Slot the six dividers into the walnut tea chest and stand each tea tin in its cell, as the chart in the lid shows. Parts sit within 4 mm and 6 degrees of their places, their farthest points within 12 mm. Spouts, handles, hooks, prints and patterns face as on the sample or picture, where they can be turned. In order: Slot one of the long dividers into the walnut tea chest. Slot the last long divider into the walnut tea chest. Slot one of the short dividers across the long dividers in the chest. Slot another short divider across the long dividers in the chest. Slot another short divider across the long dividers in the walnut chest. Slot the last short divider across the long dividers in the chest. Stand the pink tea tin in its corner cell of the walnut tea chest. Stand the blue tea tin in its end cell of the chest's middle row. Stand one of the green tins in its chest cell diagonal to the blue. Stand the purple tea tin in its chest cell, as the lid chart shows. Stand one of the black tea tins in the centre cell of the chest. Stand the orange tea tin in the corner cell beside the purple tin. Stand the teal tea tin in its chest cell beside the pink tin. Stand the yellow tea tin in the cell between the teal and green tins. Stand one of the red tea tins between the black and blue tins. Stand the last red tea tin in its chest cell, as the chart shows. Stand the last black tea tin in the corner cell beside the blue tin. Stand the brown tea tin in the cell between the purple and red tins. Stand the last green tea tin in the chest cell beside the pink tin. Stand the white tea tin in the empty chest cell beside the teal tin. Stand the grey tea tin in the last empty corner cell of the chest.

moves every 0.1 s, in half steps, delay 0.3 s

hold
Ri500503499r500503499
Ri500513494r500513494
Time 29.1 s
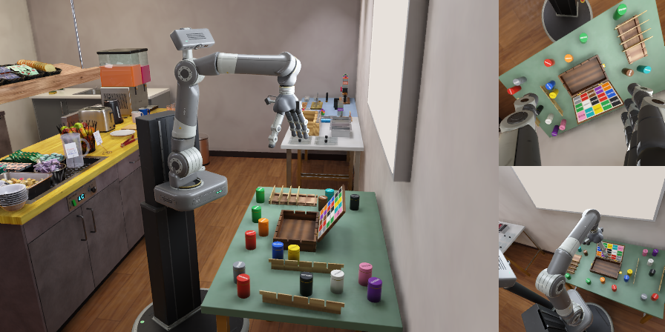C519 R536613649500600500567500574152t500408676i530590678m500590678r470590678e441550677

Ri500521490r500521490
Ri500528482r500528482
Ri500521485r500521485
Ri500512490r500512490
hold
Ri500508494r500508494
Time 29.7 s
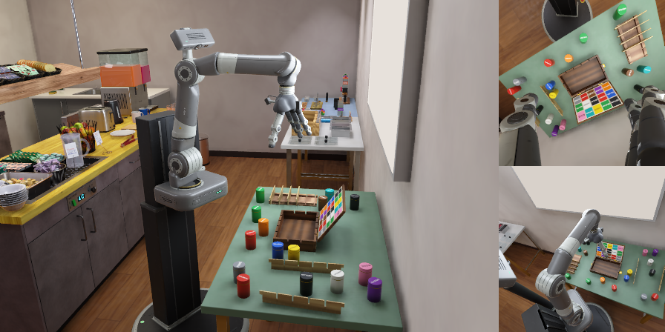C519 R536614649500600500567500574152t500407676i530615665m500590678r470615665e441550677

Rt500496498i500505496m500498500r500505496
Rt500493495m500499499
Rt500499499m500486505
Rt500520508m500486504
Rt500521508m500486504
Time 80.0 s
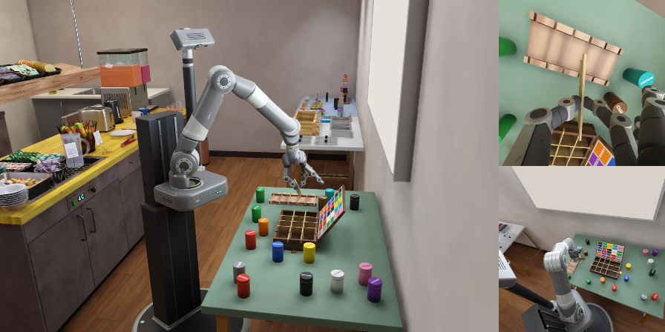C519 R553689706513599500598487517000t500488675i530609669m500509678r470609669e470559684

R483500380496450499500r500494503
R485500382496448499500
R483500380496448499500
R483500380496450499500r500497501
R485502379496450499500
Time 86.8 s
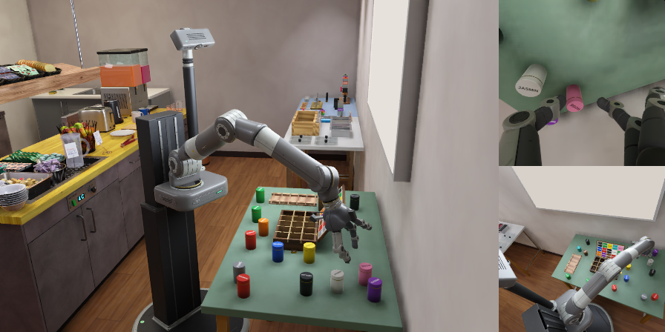C519 R583691564536593496553483583055t500460676i530618663m500538678r470623659e483594622

Ri500505496 B510500500
B524500500
B534500500
Ri500505496 B533500501
Ri500505496 B521500501
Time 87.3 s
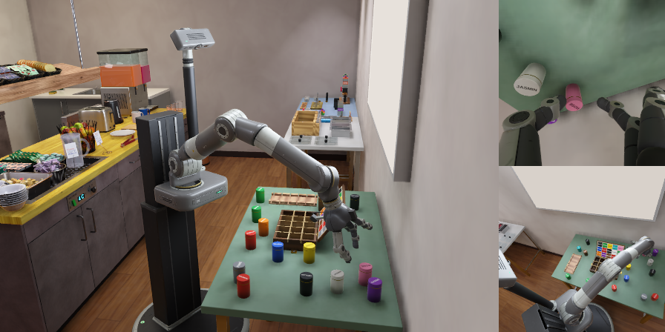C519 R585691563537593495552484584055t500460676i530617664m500538678r470623658e486593619

hold
hold
R499498501
hold
hold
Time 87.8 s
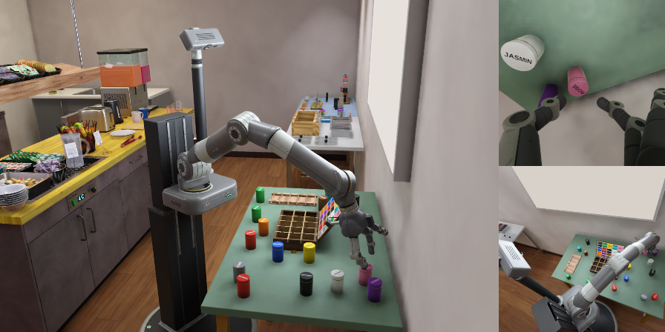C519 R594692555536593496552483584055t500460676i530623658m500538678r470623658e494593612

hold
R496522499500498500500
R494544497
R496548499500498500500
R500534500
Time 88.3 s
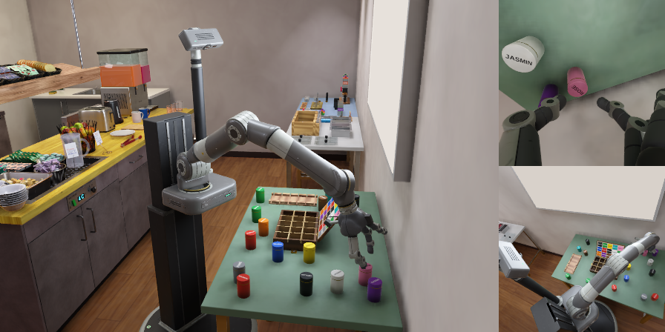C519 R594692555537593496552483584055t500460676i530625657m500538678r470623658e494594612

R499518501
hold
R500498500
hold
Rt500504500m500496500r500502498
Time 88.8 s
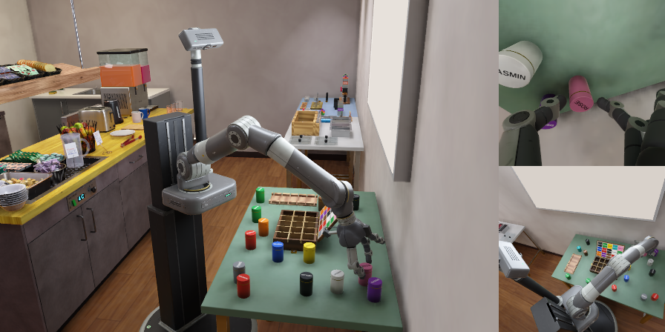C519 R593701555536593496551483584055t500460676i530625657m500538678r470623658e494597610

R500502500t500505500
Rm500496500
R500502500t500505500m500496500r500502498
Rt500505500m500496500
Rt500505500m500496500
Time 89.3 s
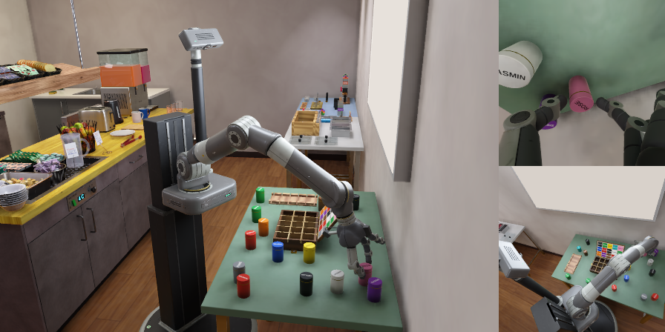C519 R593701555536593496551484584049t500463676i530625657m500535678r470623659e494597610

Rt500505500m500496500
R500496500t500501500m500499500
R499488501t500503499i500498502m500494499r500502498
R489462506500494500500t500507498i500493506m500488497r500498502
R475430515500488500500t500509497m500485496r500494505
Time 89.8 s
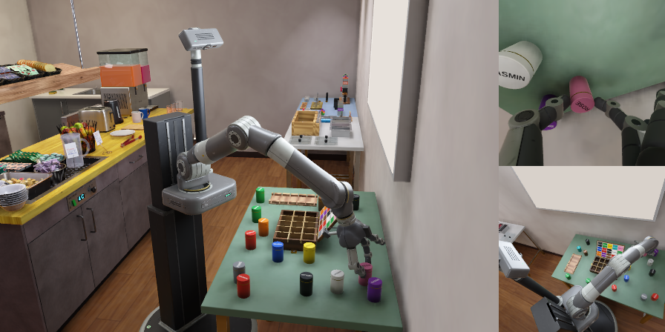C519 R593701555536593496551484584041t500468676i530625657m500532678r470622660e494597610

R450404533500476500500i500492506r500491507
R427394552499462501500t500511497i500492506m500486496r500491507
R415408568499452501500i500492506r500494504
R415432579501446501500i500492505r500497502
R421464588501444501500i500492505
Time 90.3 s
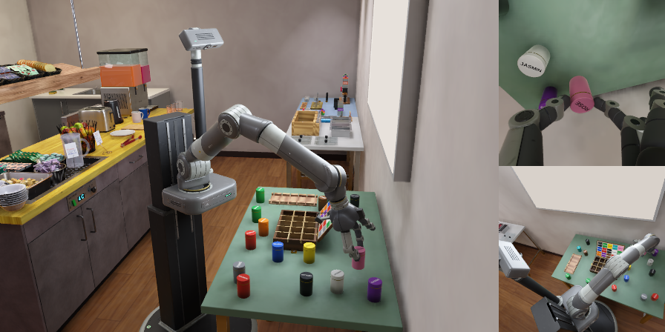C519 R585685560537593500539484591038t500468676i530617664m500530678r470614666e487587613

R427488593501444501500i500492505m500485496r500496502
R437500600503444503500i500492505
R448502605500444503500i500492505r500496502
R457502610500444503500i500494503r500495503
R463504613501446501500r500494503e467492497
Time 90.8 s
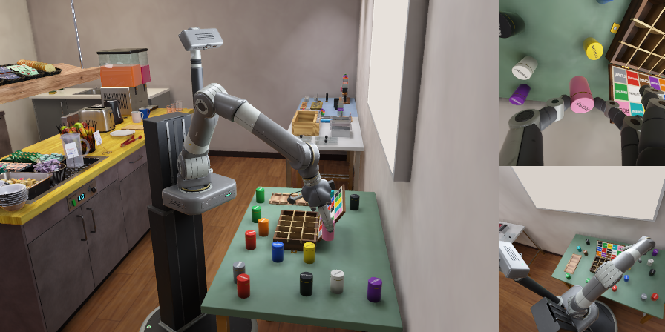C519 R562672587531593518485486598038t500469676i530604672m500530678r470606671e464568621

R474522596501456501500e468510470
R484540570501466501500t500510498i500498501e484524458
R494544541503480500500i500497501r500497501e494528456
R499538518r500497501e497528459
R499522504501498501500e499518475
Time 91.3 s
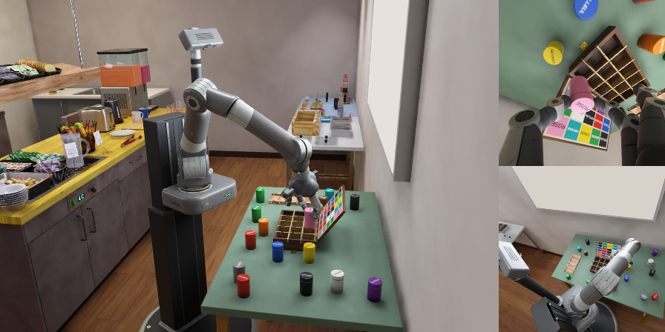C519 R553677613520594529444487582038t500469676i530598675m500530678r470599675e456567620

Rt500510497i500499500r500497501
hold
hold
R499520499e498514482
R500538497e499528466
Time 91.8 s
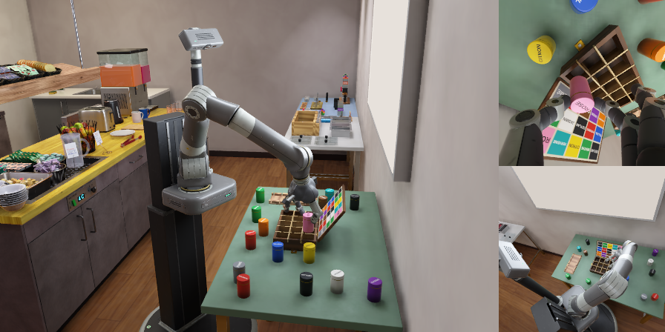C519 R553682616518594530441486580038t500469676i530594676m500530678r470595676e456570615

R501540499
R500536500
R499542501500502500500
R500546500
R500540500
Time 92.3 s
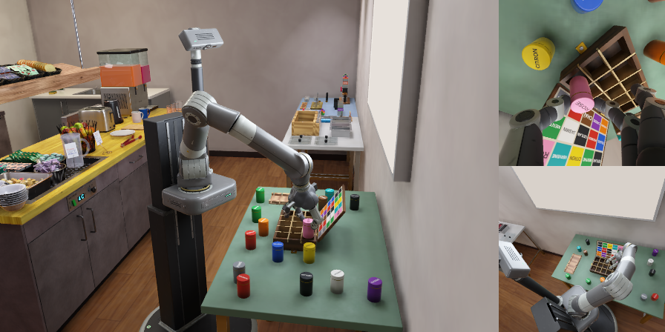C519 R553691615518594530441486580038t500469676i530594676m500530678r470594676e457575609

R499526501
R499512501
R499504499
hold
hold
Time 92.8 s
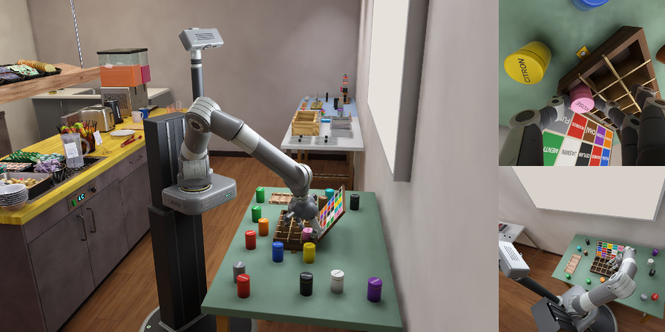C519 R553699616519593530442486580038t500469676i530594676m500530678r470594676e459579606

Rt500504499m500492498
R499504499t500499500m500499500
Rt500498500m500501500
Rt500497500m500502500
Rt500495500m500503499
R500498497t500491501i500509496m500506500r500509496
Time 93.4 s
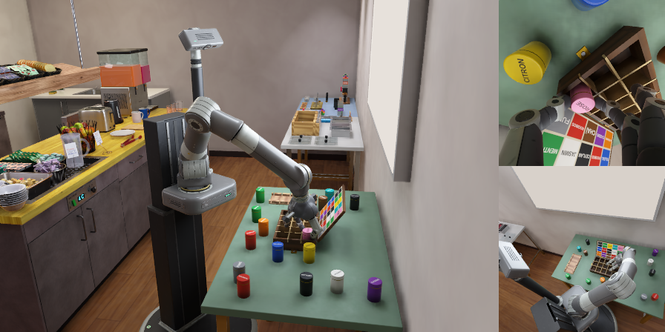C519 R553699616519593530442486580040t500469675i530594676m500532678r470594676e459579606

R500480497t500489501i500519490m500506500r500519490
R497460494t500488501i500520489m500503500r500520489
R483462489499498504500t500495500i500518488r500518488
R465476479495496509500t500499500i500513490r500513490
R442490460491494516500i500510492r500510492
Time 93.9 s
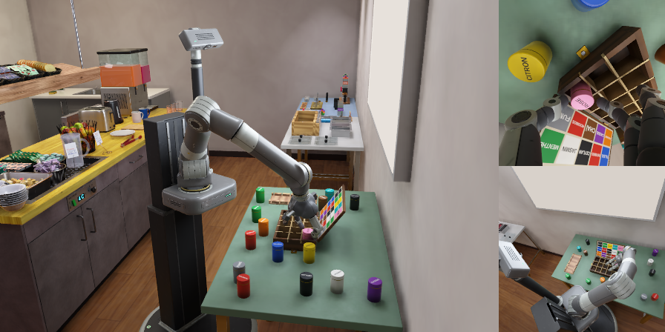C519 R553695615519594530442486580055t500460676i530610669m500539678r470610669e458577607

R420496445487492523500
R410500441485492525500t500501500i500503497r500503497
R412500442485492525500i500501499r500501499
R425500452487492523500
R444502464489494517500i500504496r500504497
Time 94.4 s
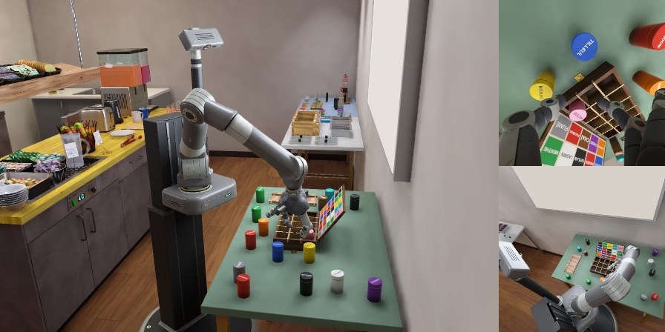C519 R538692605505597523440485578056t500459676i530624658m500538678r470624658e455573612

R468510478493496510500i500504497
R488516492r500502498
R499512499i500502498
R500504500499500501500
hold
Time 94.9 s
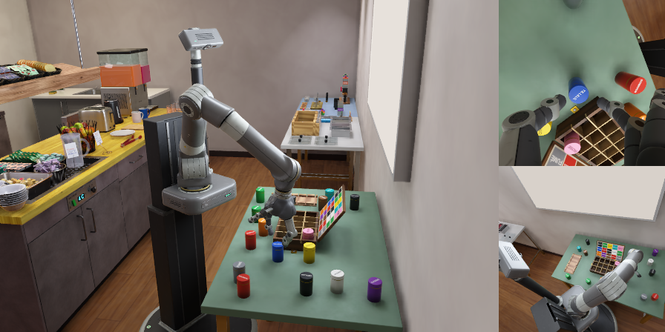C519 R522694595490599514438483577056t500459676i530624658m500538678r470625657e454570615

hold
R501518499t500504500m500496500
R503534500t500505500m500495500
R501534501
R500524500t500505500m500495500
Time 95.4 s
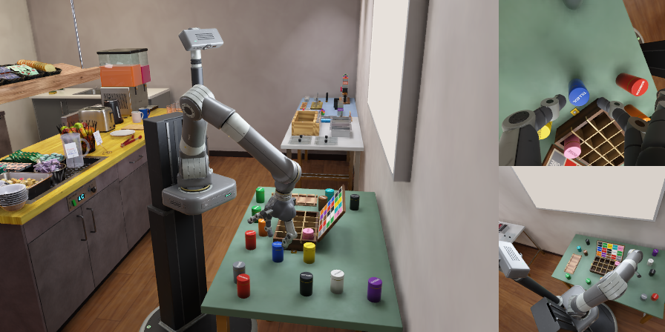C519 R522696595490599513438483577055t500460676i530625657m500538678r470625657e454571614

R500512500t500505500m500495500
R500504500t500505500
Rt500505500m500496500
R500494500t500501500m500498500
R502468507500504500500t500504499i500496504m500492498r500496504
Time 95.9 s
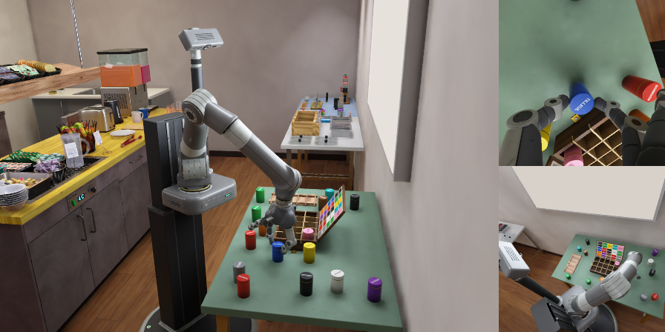C519 R523702595489599514438483577041t500466676i530625657m500531678r470625657e456573611

R508440518499512501500t500508498i500493506m500486496r500493506
R517414549499532501500t500509497i500493506m500485495r500493506
R531404578500552500500t500511497i500492506m500485496r500492506
R539430602500566500500i500492506r500492506
R544464617500574500500i500492506r500492506
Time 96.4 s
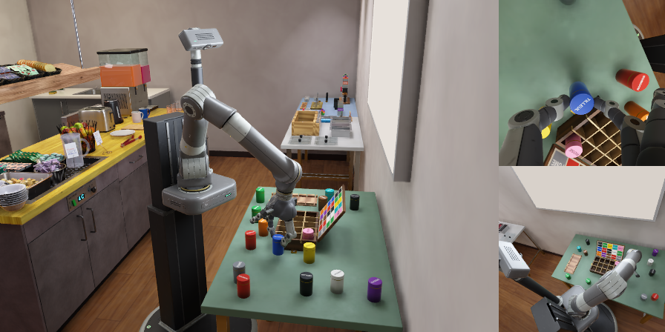C519 R525690600491599514448483584038t500467676i530619662m500529677r470619662e454567620

R545488619500576500500i500492505r500492505
R544498617501576499500i500492505r500492505
R542500610501572499500i500492505r500492505
R540500603500568500500i500492505r500492505
R539502599500564500500i500492504r500493504
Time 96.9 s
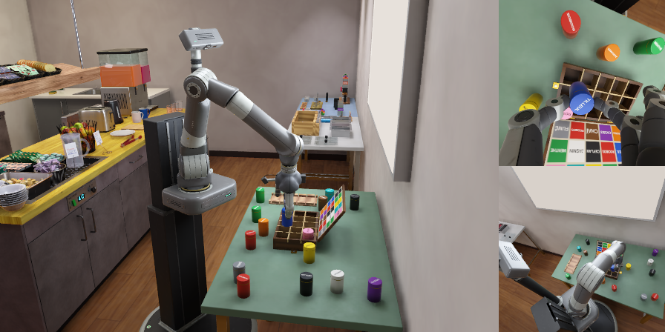C519 R537680631502599515513485598038t500468676i530608670m500529678r470608670e456556641

R534502595501560499500
R533500591500558497500
R531500584500554500500i500496501r500498501
R529500574500548500500
R519508547501530499500
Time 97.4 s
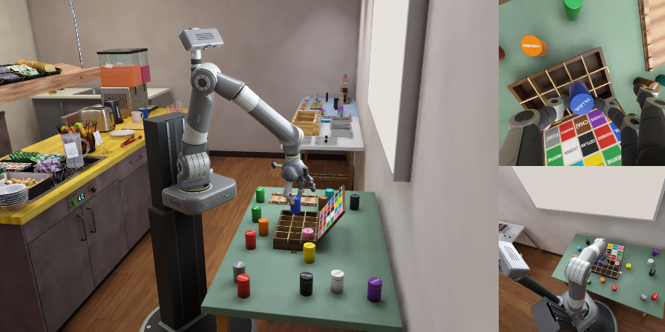C519 R546680655509599511563485577038t500468676i530598675m500529678r470600675e459554652

R508518521501512499500
R502516504501504499500
hold
hold
hold
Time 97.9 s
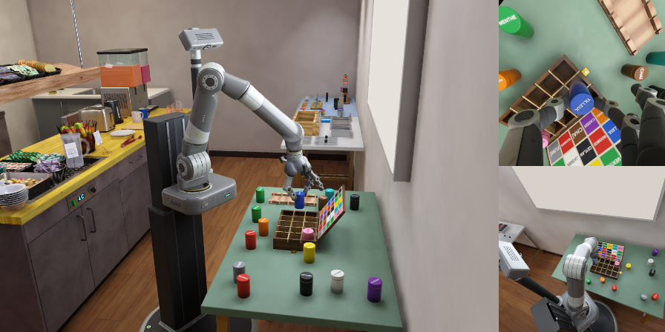C519 R552682668512599508583485554038t500468676i530595676m500529678r470598675e464554656

hold
hold
R499518499
R497538497497500500500
R500542497
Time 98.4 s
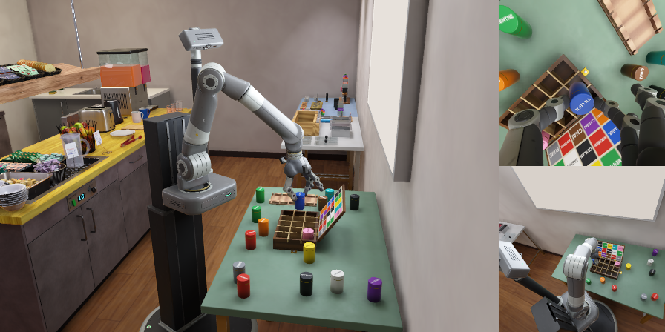C519 R551682668513599508583485554038t500468676i530595676m500529678r470598675e464554656

R500536500
R499540501
R497546500
R500540500
R500526500
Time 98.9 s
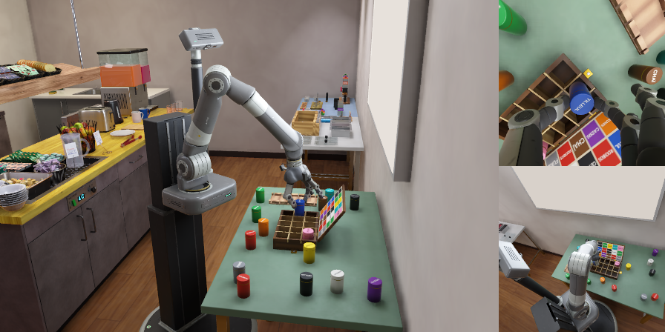C519 R551693668512599507583486554038t500468676i530595676m500529678r470598675e471557652

R500512500
hold
hold
R500502500t500505499m500493499
R499504499t500501500m500499500
Rt500498500m500501500
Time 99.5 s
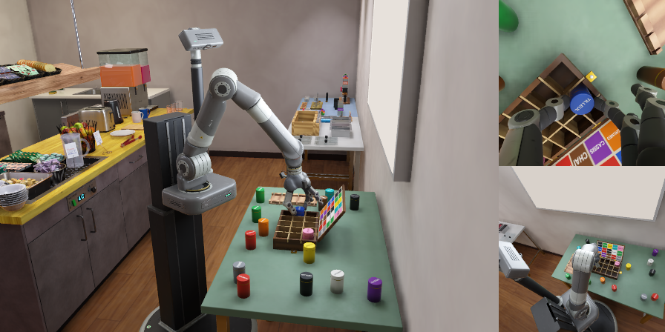C519 R551699668512599507583486554038t500468676i530595676m500529678r470598675e476560650

Rt500497500m500502499
R500502500t500495500m500503499
R500498500t500491501i500509496m500506500r500508496
R499480499t500490501i500516492m500506500r500515491
R497462503t500491500i500521488r500516490
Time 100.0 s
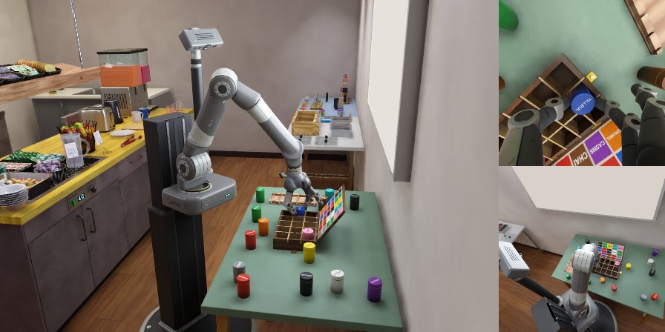C519 R551700668512599507583486554041t500468675i530595676m500532678r470598675e476560650

R489466517500496500500t500497500i500519487m500502500r500513491
R477480533500492503500t500501500i500514489r500512491
R461492559499486504500t500502500i500510492r500510492
R449498581497480503500r500507494
R440500594496478504500r500504496
